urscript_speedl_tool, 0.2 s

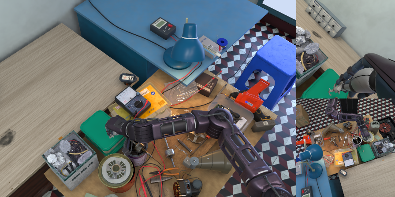R -105 1004 497, -22 97 14, -80 -26 54, 0, tips 12 40 105, 21 42 106, 2 41 106, -10 39 102, -23 40 92. Camera 1244, 3 84 55, 100 -4 0

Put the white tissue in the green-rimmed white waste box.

speedl(in_tool([0.182, 0.134, 0.040, -0.14, 0.03, -0.13]), a=5)
rq_move(253)
set_thumb([0.000, 0.000, 0.000])
set_index([0.000, 0.000, 0.000])
set_middle([0.000, 0.000, 0.000])
set_ring([0.000, 0.000, 0.000])
set_little([0.000, 0.000, 0.000])
